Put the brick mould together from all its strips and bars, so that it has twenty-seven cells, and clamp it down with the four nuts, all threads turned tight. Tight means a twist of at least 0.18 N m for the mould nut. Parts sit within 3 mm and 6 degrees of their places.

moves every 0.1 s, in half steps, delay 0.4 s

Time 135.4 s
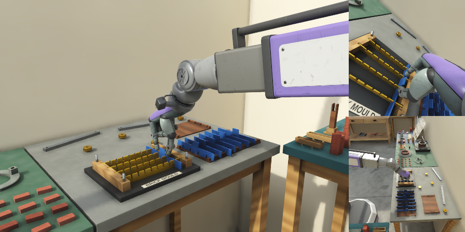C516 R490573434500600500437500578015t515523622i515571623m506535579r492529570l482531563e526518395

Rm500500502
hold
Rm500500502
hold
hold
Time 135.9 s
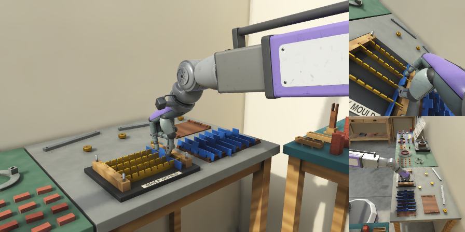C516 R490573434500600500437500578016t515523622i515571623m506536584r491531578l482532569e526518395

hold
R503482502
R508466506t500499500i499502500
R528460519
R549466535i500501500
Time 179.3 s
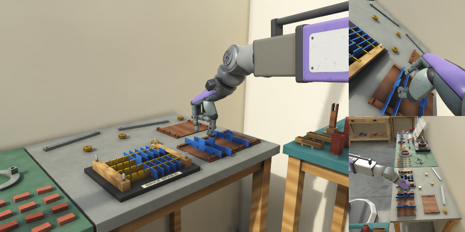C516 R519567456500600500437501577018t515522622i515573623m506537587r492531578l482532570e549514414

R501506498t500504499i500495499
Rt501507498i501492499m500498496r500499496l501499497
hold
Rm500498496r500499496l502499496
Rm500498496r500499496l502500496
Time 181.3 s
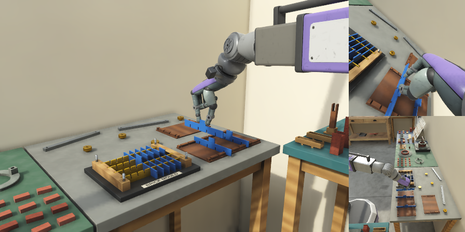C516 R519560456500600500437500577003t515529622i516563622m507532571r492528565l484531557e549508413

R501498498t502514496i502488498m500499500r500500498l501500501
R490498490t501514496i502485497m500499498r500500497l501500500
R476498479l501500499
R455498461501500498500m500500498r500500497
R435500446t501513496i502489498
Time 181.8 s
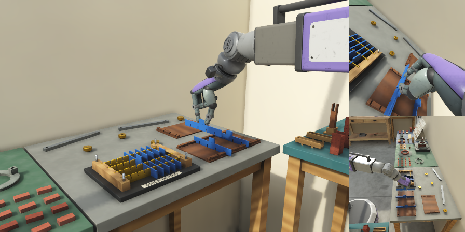C516 R519559456500600500437500577004t516530622i515565623m507533573r492529566l483531559e549507413

R421500435501502498500t501511496i501492498
R416498432t501509497i501493499
R416498432501500498500i500494499
R415498431503500500500m500500501l500500502
R413498429t501512496i501492498l500500501
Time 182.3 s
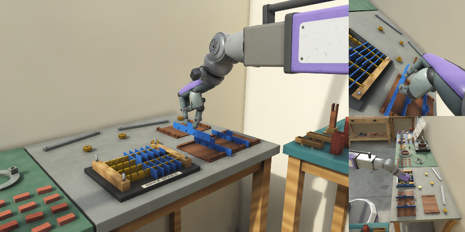C516 R510560449501600501437500577003t516529622i516563622m507532571r492529565l483531557e542507407

R415498431501502498500t501514496i502490498
R423508439t501515495i502487497m500500499
R434522448i502486497l501500500
R461530468t501513496i502485497
R486530485
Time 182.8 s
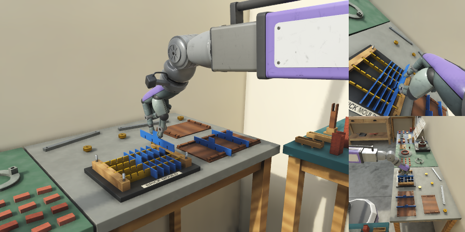C516 R485560429502600503438499578003t516530622i515564622m507532571r492529565l483531557e522507391

R500520497
R504510501i501488497
Rt501512496i501491498
Rt501511497i501492499
Rt501510497i501493499
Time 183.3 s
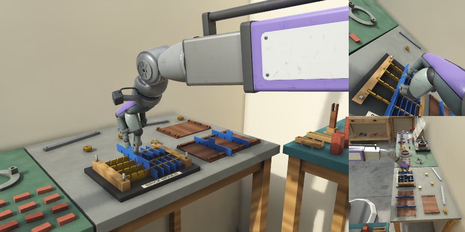C516 R473565420503600503438500579003t516530622i516563622m507532570r492529564l483531557e510512382

hold
Rt501510497m500500501l501500501
R502500501499498502500
R502500501498496503500
R503506500
R503510500
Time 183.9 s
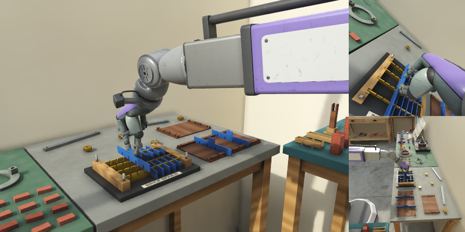C516 R473567420503600503438500579004t516529622i516563622m507532570r492529564l483531557e510513382

R503512500t501511496i501492498m500500499
R503510500
R503508500t501512496i501489498
R503508500t501513496i502486497
R503508500t501513496i502485497
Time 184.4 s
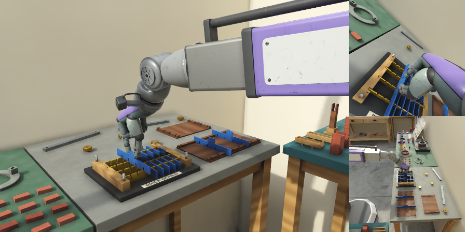C516 R473569420502600502437500578004t516529622i516564622m507532571r492529564l483531557e511515383

R501510498t501514496
R501508498
hold
R502498501t501513496i501490498
Rt501512496i501492498
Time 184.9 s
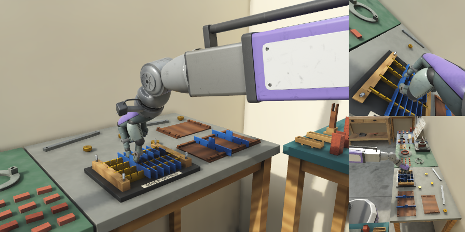C516 R473572420502600502437500578003t516530622i516564622m507532570r492529564l483531557e511517383

Rt501511497i501493499
Rt501512496i501491498
R503498500
Rt501505499i501496499r500500499l501500500
R503496500t500499500i500499500r500500501l500500501
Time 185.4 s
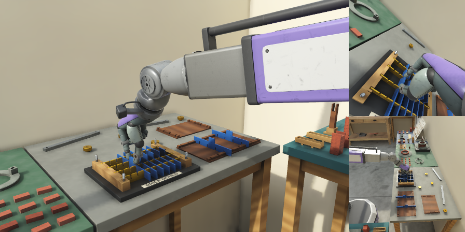C516 R473573420502600502437500578004t515529622i516564622m507532570r492529564l483531557e511518383

Ri500501500r499500500l500500501
Rt500499500r500500499l500500501
Rt500499500i500501500r500500499l501500500
Rt500497500i500502500
Rt500495500i500504500m500500503r500500502l500500502
Ri500504500m500501508r500500505l500500505
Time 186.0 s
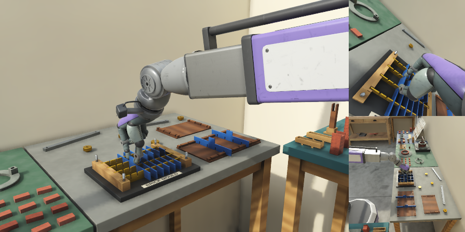C516 R473572420502600502437500578005t515529622i515566623m507532570r492529565l483531557e511518383

Rm500500509r499502509l499501509
R504484501i500502500m499502510l500501506
R508470503t500499500i500502500m499502506r499501505
R528462519i500502500m499503505r500501503l500501502
R552466537t500499500m500501503r500501503l500501502
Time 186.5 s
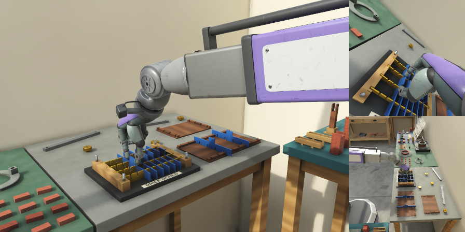C516 R473572420502600502437500578013t515524622i515570623m507533575r492529568l483530560e511518383

R571476551499500502500m500501503r500501503l500501506
R584490558m500501503
R587496563m500501502
R587498563
R590498563500500500500
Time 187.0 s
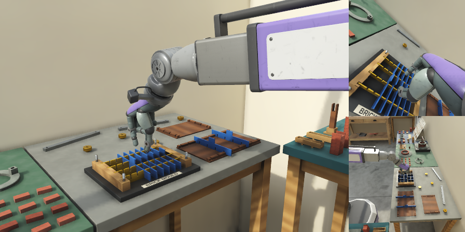C516 R480565425501600502437500577016t515523622i516573623m506535585r492531576l482532566e515513386

R589500562
R587500561500500500500
R587498563
R583498560500500500500
R575500554
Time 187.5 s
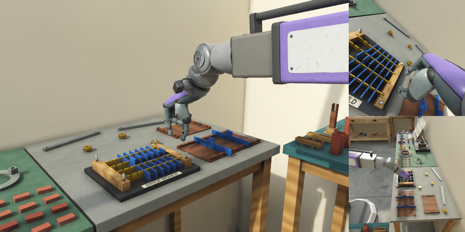C516 R500565440501600501437500577017t515523622i516573623m506536587r492531579l482532570e534512399

R557506538
R536512522500500500500
R516510509
R506504505
R503500500
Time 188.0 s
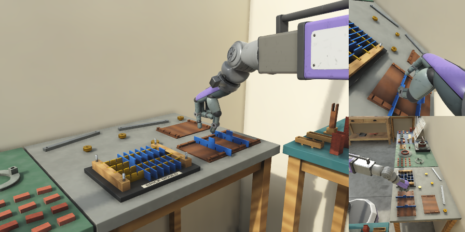C516 R523565456500600500436500577017t515523622i516573623m506536587r492531579l482532570e551512413

hold
hold
hold
hold
hold
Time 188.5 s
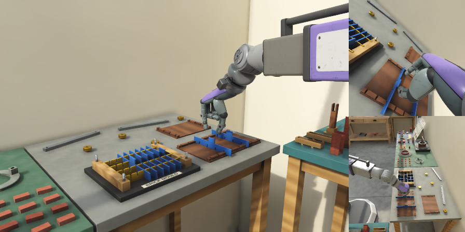C516 R526567458500600500436500577017t515523622i516573623m506536587r492531579l482532570e555514416

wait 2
R500516500t500503500
R500532500t500505500i500496500
R500536500500502500500t500505500i500493500
R503530500t500505500i500491500
R503518500t500504500i500497500
Rt500504500i500497500
R501498498t500503499i500497500m500500499r500500499l500500499
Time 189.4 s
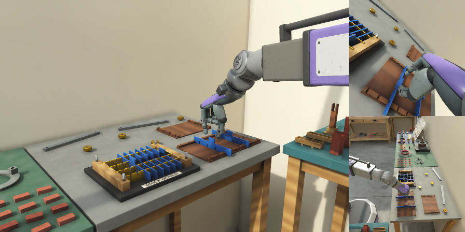C516 R526571458500600500436500577014t515525622i516572623m506536587r492531579l482532570e555517416

Rt500506498i501492499m500498496r500499496l501499497
Rl501499496
Rt500509498i501492499m500498496r500499496l502499496
Rm500498496r500499496l501499496
Rm500498496r500499496l501499496
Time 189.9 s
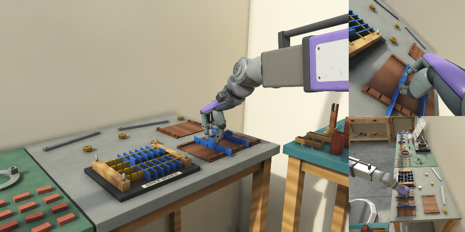C516 R526575458500600500437500578006t515529622i515565623m506536586r492531578l482532570e555520416

R501496498t501511496i501491498m500499496r500499496l501500497
R501482498t502513496i502489498m500499496r500499496l501500497
R501466498m501499496r500499496l501500497
R502446501t501513496i502486497m501499496r500499496
R503434500t501514496m500499496r500499496l500500498
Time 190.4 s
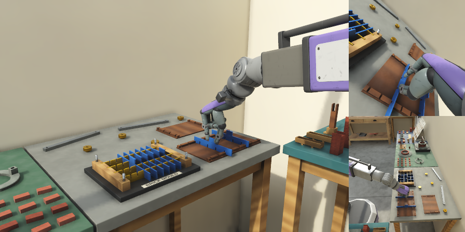C516 R526575458500600500437500578004t515529622i516564622m506533580r492530572l483530563e555520416

R503442500i501488497m500500497r500500496l500500498
R501460498t501513496i501490498m500500497r500500496
R500480500t501511496i501492498l500501499
R500490500i501490498m500501498r500500497
Rm500501498
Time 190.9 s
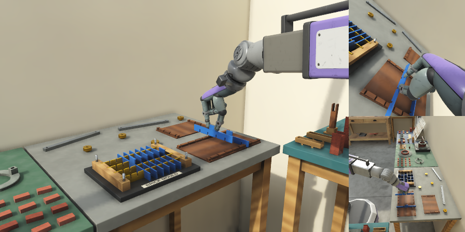C516 R526563458500600500437500578003t515529622i516563622m507531574r492528567l483530559e555512416

Rt501513496i502486497
Rt502514496
hold
R500498497i502488497
R487498488t501514496i501490498
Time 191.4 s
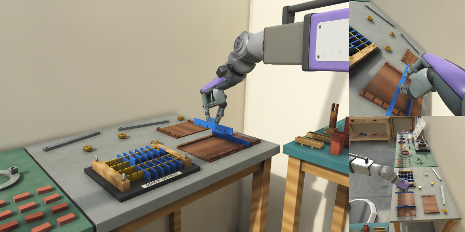C516 R526560458500600500437500578003t515530622i515564622m507532570r492528564l483531557e555507416

R471498476t501512496i501491498
R449498459t501513496i502488498
R428498446t501514496i502487497
R417498437t501514495
R414498435502500501500
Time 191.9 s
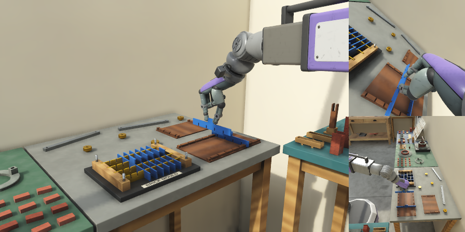C516 R524560457500600500437500578003t516530622i515564622m507533570r492528564l483531557e554507415

R411498433
R409498431502500501500
R412498431i502486497
R413498432500500500500
R412498434
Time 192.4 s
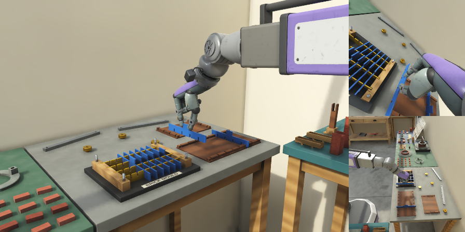C516 R504560443500600501437499578003t515530622i516564623m507533570r492528564l483531557e539507403

R414500435500500500500
R422512441502500501500
R441524453
R466532472t502514496i502488497
R490530490
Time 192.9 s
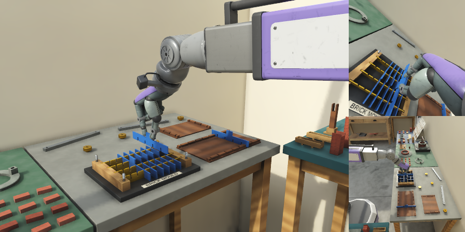C516 R482560427501600502438499578003t515530622i516563622m507533570r492528564l483531557e519507388

R501520498
R503508500
hold
hold
hold
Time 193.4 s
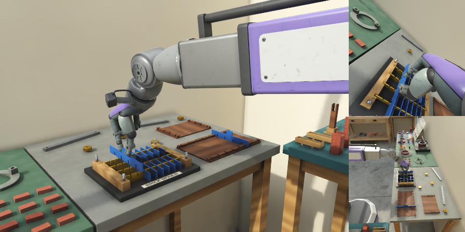C516 R469566417501600503438498578003t516530622i516564622m507533570r492528564l483531557e508513380

hold
hold
R504498501
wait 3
R503498500501500498500
R503502500
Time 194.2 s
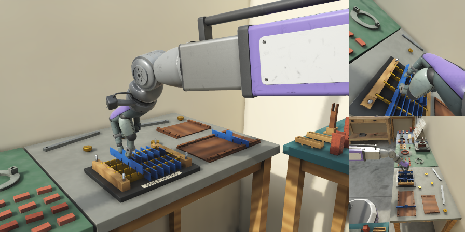C516 R469567417501600502438498578003t516530622i516564622m507533570r492528564l483531557e508514380

R503508500501500498500
R503512500
R503510500
R503510500
R503508500
R503508500
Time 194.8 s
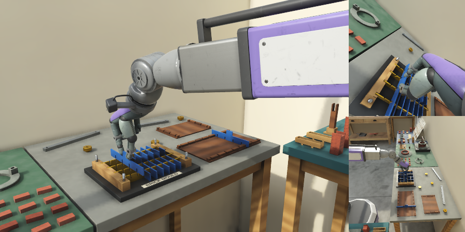C516 R469568417502600503437499578003t516530622i516564622m507533570r492528564l483531557e508515380

R503510500
R503510500
R503506500
hold
hold
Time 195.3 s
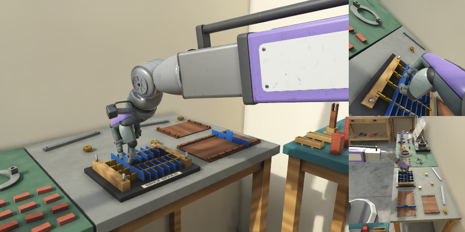C516 R469571417502600503437499578003t516530622i516564622m507533570r492528564l483531557e508517380

hold
Rt501507498i501493499r500500499
R502496501t500501500i500501500r500500501
Rt500499500r499500500
Rt500499500r500500499
Rt500499500i500501500r500500499
